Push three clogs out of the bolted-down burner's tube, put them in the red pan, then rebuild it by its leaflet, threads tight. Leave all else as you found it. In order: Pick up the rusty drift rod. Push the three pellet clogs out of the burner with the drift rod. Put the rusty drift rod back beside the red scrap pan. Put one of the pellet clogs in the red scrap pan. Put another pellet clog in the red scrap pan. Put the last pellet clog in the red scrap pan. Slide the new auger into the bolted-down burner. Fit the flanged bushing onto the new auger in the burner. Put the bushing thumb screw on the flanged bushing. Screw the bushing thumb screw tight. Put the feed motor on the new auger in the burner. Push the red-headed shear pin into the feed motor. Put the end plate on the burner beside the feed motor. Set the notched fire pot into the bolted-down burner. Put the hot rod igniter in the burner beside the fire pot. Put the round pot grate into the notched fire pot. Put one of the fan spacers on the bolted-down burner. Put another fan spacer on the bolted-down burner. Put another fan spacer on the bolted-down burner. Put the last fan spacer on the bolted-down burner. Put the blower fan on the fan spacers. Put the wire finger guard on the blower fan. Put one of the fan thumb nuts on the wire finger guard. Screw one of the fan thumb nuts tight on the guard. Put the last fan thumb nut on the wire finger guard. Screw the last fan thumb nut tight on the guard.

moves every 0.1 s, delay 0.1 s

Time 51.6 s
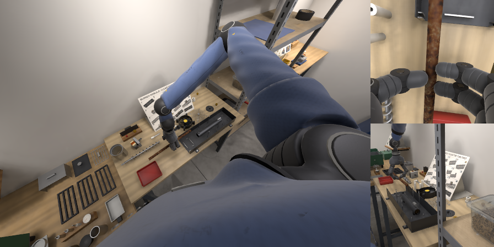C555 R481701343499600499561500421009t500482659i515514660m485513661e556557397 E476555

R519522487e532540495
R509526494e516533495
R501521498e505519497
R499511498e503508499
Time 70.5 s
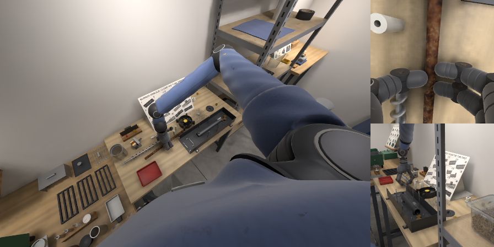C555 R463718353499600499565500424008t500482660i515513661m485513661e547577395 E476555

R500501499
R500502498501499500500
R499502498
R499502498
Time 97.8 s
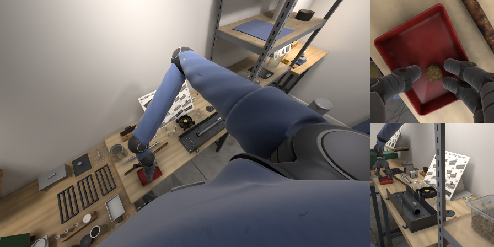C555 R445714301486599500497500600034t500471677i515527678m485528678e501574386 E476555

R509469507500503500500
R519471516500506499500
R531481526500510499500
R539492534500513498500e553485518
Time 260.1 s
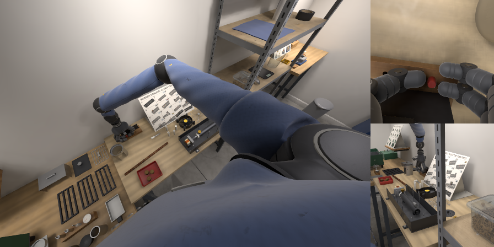C555 R387715368500600500425500434013t500482659i515517660m485517660e483579376 E476555

Rt500503500i500495500m500495500
Rt500503500i500495500m500495500
Rt500499500i500495500m500499500
R499499499i500495500
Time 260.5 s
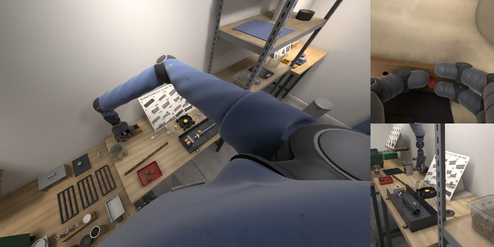C555 R387715368500600500425500434005t500485659i515511660m485514661e483579376 E476555

Rt500501499i500500499m500498499
Rt500505497i500499498m500496498
Rt500507496i500498497m500495497
Rt500506497m500494497
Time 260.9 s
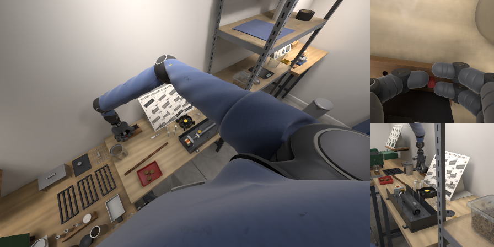C555 R387715368500600500425500434004t500485658i515509659m485513660e483579376 E476555

hold
Ri500499500
Rm500493497
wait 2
R504489498500499500500
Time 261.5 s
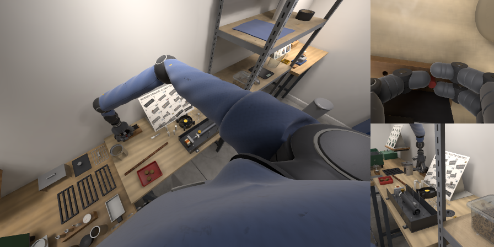C555 R387715368500600500425500434002t500486658i515507658m485513660e483579376 E476555

R511480498500496500500
R528480499500491500500
R546488498500485500500
R556491498500482500500e542482523
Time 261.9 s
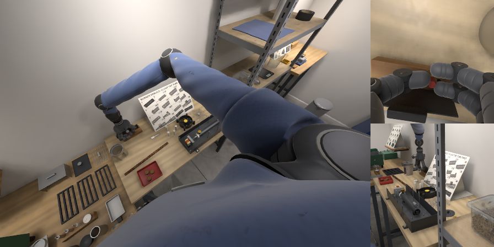C555 R399709367500600501434500425002t500486658i515507658m485513661e494573383 E476555

R558491497500481499500
R558491497500481499500
R557491497499481499500
R558491497499481499500e545483515
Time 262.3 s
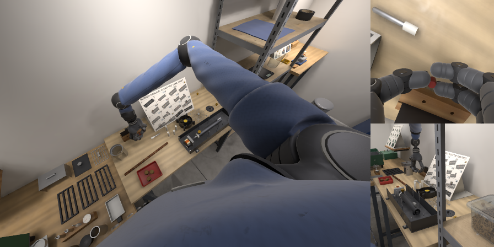C555 R423705366499600501457501410002t500486658i515507658m485513660e513564391 E476555

R557491497499481499500e544480513
R558492497499481499500e545482511
R557491497499481499500e546484509
R557491497500481499500e546484507
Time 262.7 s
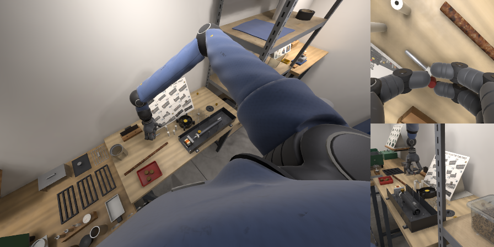C555 R448702365499600501484501401002t500486658i515507658m485513660e533556396 E476555

R557491497500481499500e547485505
R557491497499481499500e549485504
R558491497499481499500e550486502
R558491497500482499500e553487499
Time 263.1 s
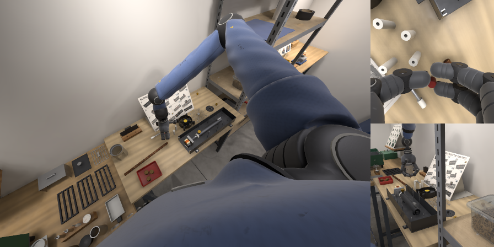C555 R473698365500600501513501401002t500486658i515507658m485513660e553549397 E476555

R556491497500482499500e552488497
R557492497500481499500e555489494
R557490498500481499500e555484492
R557492496499481499500
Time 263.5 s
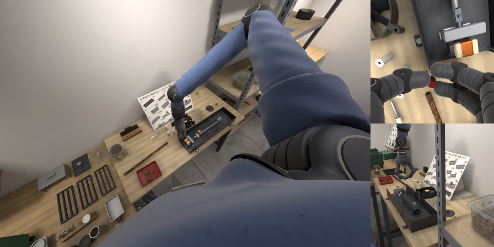C555 R494695364500600501537501407002t500486658i515507658m485513661e571543396 E476555

R553492498500482499500
R543509497500486499500t500505498i500499500m500492496e554519486
R528521498500491499500
R514526498500496499500
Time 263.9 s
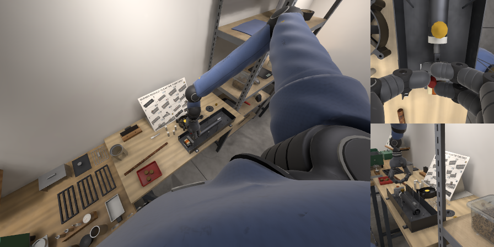C555 R515698363500600501559500419001t500486658i515506658m485513661e596547390 E476555

R503522499e524541492
R499513499500500500500e522537490
Re512515494
hold
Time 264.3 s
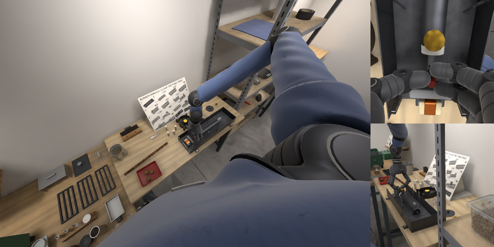C555 R517705363500600500560500420001t500486659i515506658m485513661e602558388 E476555

hold
hold
hold
hold
R499499499
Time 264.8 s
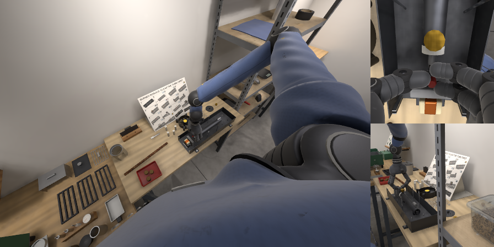C555 R517705363500600501559500420001t500486659i515506658m485513661e602558388 E476555

hold
hold
R499501499499500501500e512506496
R500503499498500502500e519512492
R501503499498500502500
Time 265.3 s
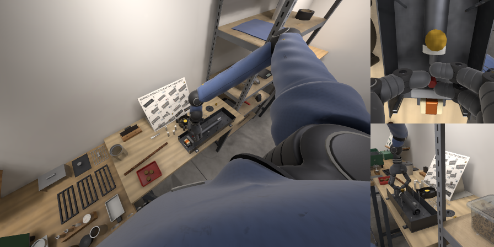C555 R517706363499600499559500420001t500486659i515506658m485513661e605560387 E476555

hold
hold
hold
hold
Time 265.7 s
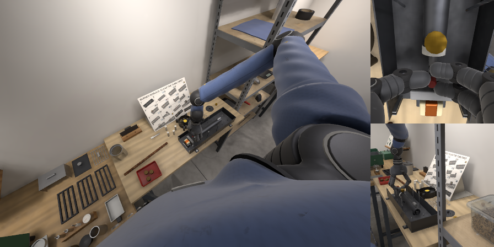C555 R516706364498600498559500420001t500486659i515506658m485513661e606561386 E476555

R500499498
R501499497
hold
hold
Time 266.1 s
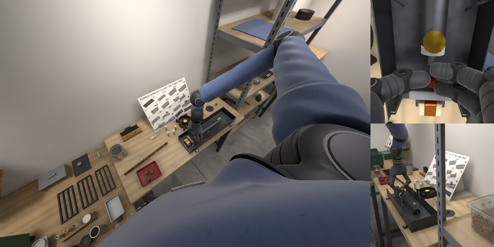C555 R517706363498600498559500420001t500486659i515506658m485513661e607561386 E476555

hold
R498499500e505504498
R498500500e507507497
Re507506497
hold
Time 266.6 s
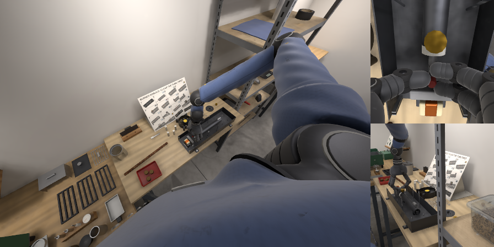C555 R517707363498600498559500420001t500486659i515506658m485513661e608563385 E476555

Rm500491495
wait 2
R500501499
R500503499
R500504499
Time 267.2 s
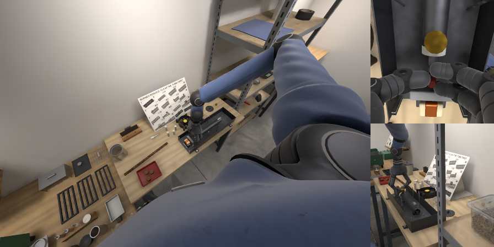C555 R517707364498600498559500420001t500486659i515506658m485513660e608564385 E476555

R500498499
hold
hold
R499499498
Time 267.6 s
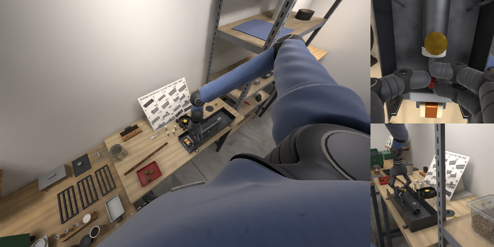C555 R517707364498600498559500420000t500486658i515506658m485512660e608564385 E476555

hold
hold
R499495499
R499493499
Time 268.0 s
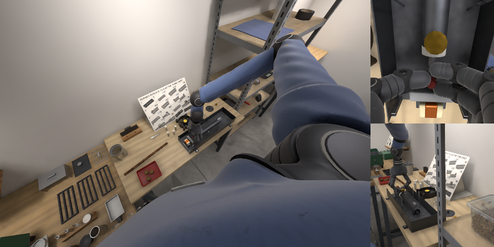C555 R517707363498600498559500420000t500486658i515506658m485512660e608563385 E476555

R500494499
hold
R499498499
hold
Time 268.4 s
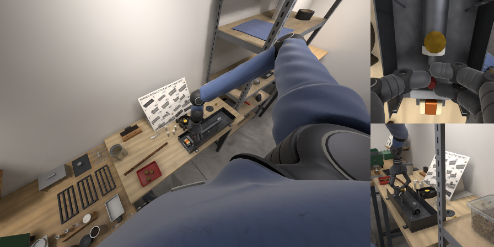C555 R517706364498600498559500420000t500486658i515506658m485512660e608563385 E476555

hold
hold
R500501499500500499500
R501502499
R501501498501500499500
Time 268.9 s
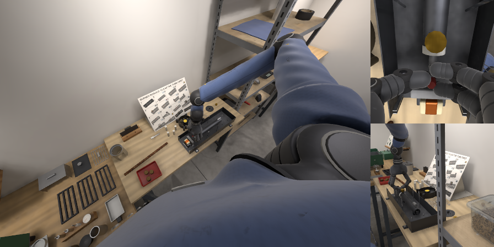C555 R517706364498600498559499420000t500486658i515506658m485512660e608563385 E476555

hold
hold
hold
R499500499
R499502499
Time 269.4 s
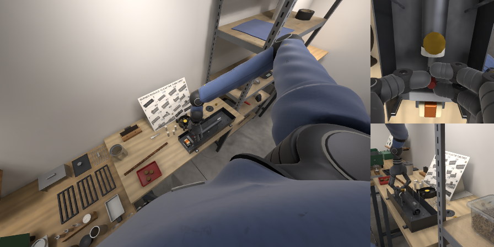C555 R517707364499600499559500420000t500486658i515506658m485512660e607563385 E476555

R500503499
R500504498
R500504498
R499504498
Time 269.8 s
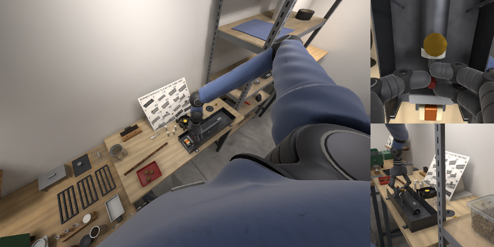C555 R517709364499600499559500420000t500486658i515506658m485512660e607565385 E476555

R499503499
R500503499
R500503499500500499500
R500504499
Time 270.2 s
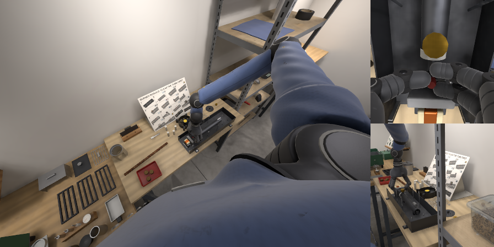C555 R517711364499600499559499420000t500486658i515506658m485512660e606566386 E476555

hold
hold
hold
hold
hold
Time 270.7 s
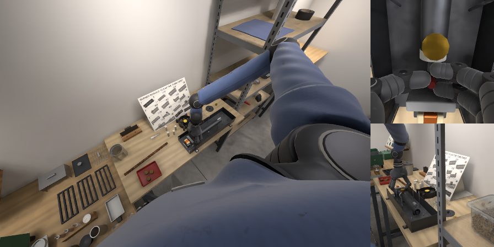C555 R517712364500600499560499420000t500486658i515506658m485513660e605566386 E476555

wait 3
Rt500502499m500496498
Rt500501500m500499500
Rt500499500i500501500m500501500
Rt500497500i500503500m500503500
Rt500496500i500505500m500504500
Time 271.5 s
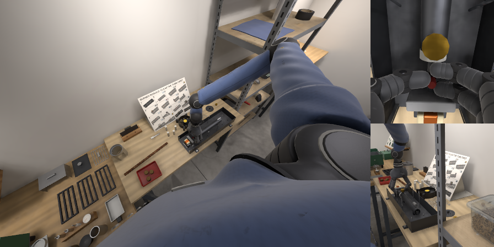C555 R517712364500600499559499420003t500485658i515506658m485514660e605566386 E476555

Rt500494501i500510501m500506500
Rt500495500i500509502
Rt500498500i500508502m500502500
hold
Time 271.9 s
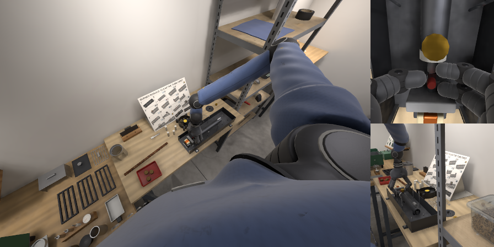C555 R517712364500600499559499420016t500479658i515516659m485519660e605567386 E476555

R499498499
hold
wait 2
R500487498
R498475498t500496500i500504500m500503500
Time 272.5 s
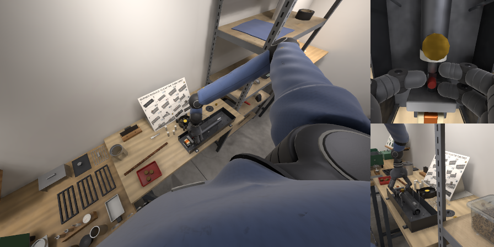C555 R517711364500600499559499420016t500480658i515518659m485519660e606566386 E476555

R490466500t500495500i500506500m500505500
R480466501
R462476504e467487514
R448489505e448495518
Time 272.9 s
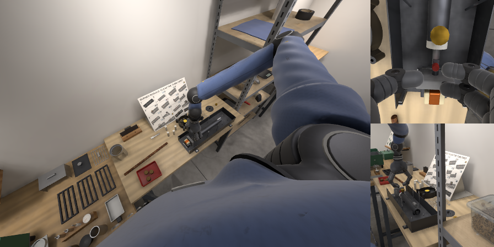C555 R511698364499600499559499420025t500476658i515523659m485523660e599559389 E476555

R441494507e442500517
R442496506e445503513
R443496505500500500500e447501511
R443495506500500500500
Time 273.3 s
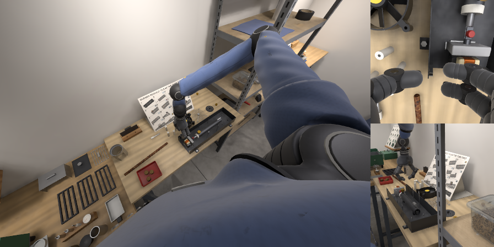C555 R487696367500600498559498420026t500475658i515524660m485524660e575559395 E476555

R443494506
R443495506500500500500
R444496505
R446495505500500500500e452499500
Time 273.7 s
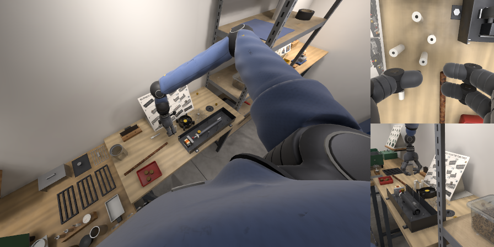C555 R466695370501600498559497420026t500475658i515524660m485524660e557559397 E476555

R453495505
R458496504
R461496503
R462497503
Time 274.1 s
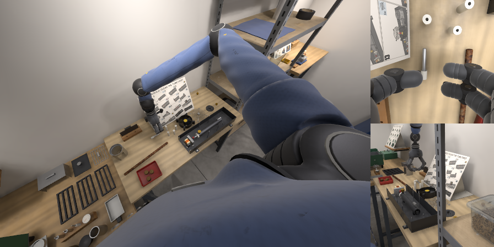C555 R444692373502600497559497420026t500475658i515524660m485524660e535559396 E476555

R463497504500500500500
R463497503
R462496503
R461496503501500500500e464499491
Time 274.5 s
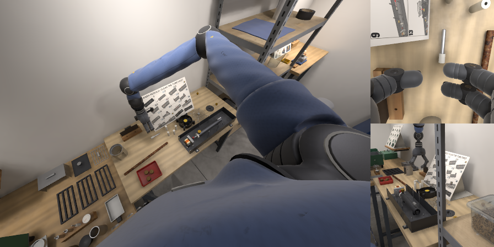C555 R428691375502600496559496420026t500475658i515524660m485524660e521560394 E476555

R462496503
R462496504
R463497503
R462496504
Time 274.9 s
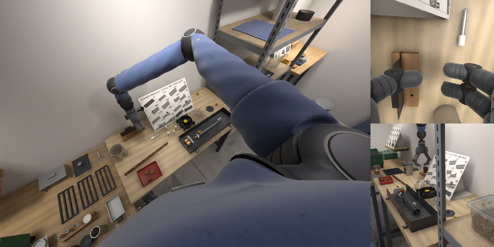C555 R412692377502600496559496420026t500475658i515524660m485524660e506561389 E476555

R463497504
R464497503500500500500
R468497502
R475497501
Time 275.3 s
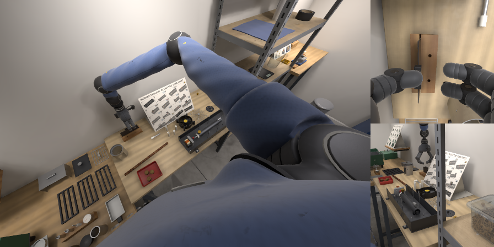C555 R396691379503600496559495420026t500475658i515524660m485524660e492562383 E476555

R486497500
hold
hold
hold
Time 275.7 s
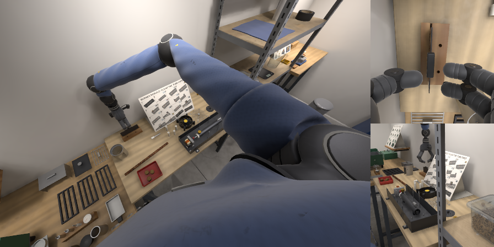C555 R392690380502600496559495420026t500475658i515524660m485524660e490562382 E476555

R500509499501499500500
R500518499
R500523499500499500500
R499523499
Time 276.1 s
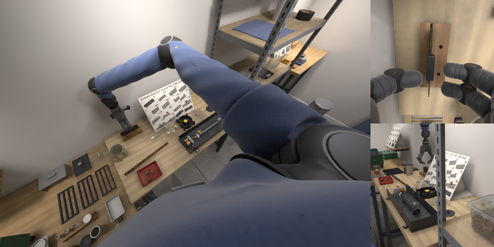C555 R392695380503600497560496420026t500475658i515524660m485524660e488566381 E476555

R500521498
R500516499
R500508499
hold
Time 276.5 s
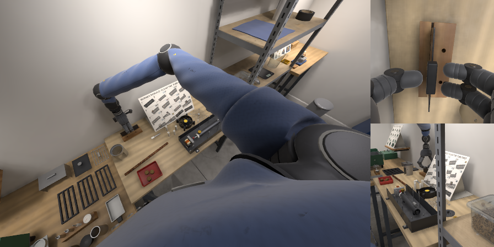C555 R392704380502600496561496421026t500475658i515524660m485524660e487571380 E476555

hold
hold
Rt500506500i500496500m500495500
hold
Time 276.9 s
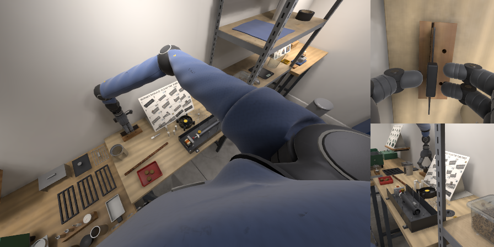C555 R392704380502600497561496421025t500476658i515523659m485523660e487571380 E476555

hold
Rt500503500i500496500m500495500
Rt500502500i500496500m500495500
Rt500502500i500496500m500495500
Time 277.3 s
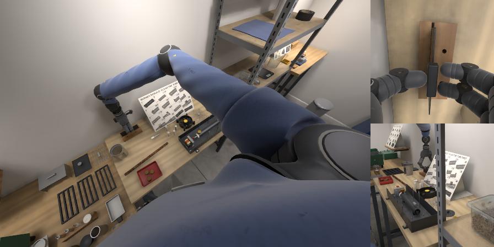C555 R392704380502600497561496421014t500482658i515518660m485517660e487571380 E476555

Rt500503500i500496501m500495500
Rt500498500i500496501m500501500
Ri500495501
Rt500504497i500497498m500496498
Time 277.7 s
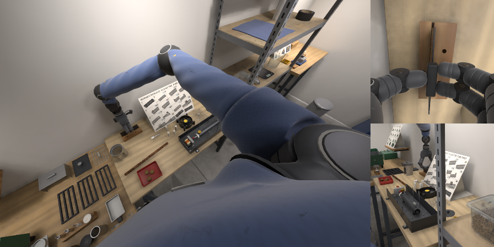C555 R392704380502600497561496421012t500481659i515515661m485516661e487571380 E476555

Rt500511495i500495496m500491496
Rt500515492i500492494m500488494
Rm500490495
Rt500512494i500490495m500489495
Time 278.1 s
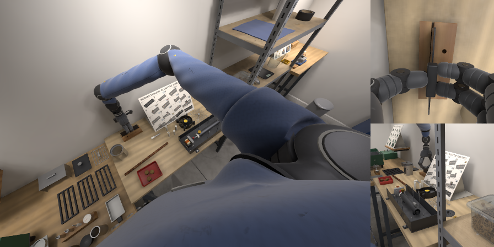C555 R392704380502600496561496421008t500484658i515514660m485514659e487571380 E476555

hold
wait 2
R500487499e496491500
R502477498500499499500
R512477493500496500500
